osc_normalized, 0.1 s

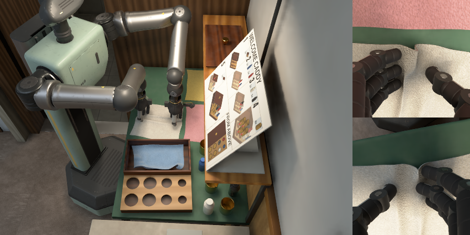R 294 120 819, -1 1 -100, -32 95 1, 25, tips 0 -29 145, 23 22 147, 0 14 147, -23 26 147. L 463 174 818, 0 1 -100, 33 -94 -1, 31, tips 0 28 145, 23 -21 146, 0 -20 147, -23 -20 146. Base. Camera 908 -696 2065, -28 55 -78, 89 45 0

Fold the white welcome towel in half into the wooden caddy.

[0.000, 0.000, 0.000, 0.000, 0.000, 0.000, 0.75, 0.000, 0.000, 0.000, 0.000, -0.010, 0.001, 0.000, -0.008, 0.000, 0.000, 0.000, 0.000, 0.000, 0.000, 0.000, 0.000, 0.000, 0.000, 0.66, 0.000, -0.011, -0.003, 0.000, 0.007, -0.002, 0.000, 0.009, -0.001, 0.000, 0.013, 0.000, 0.000, 0.000, 0.000]
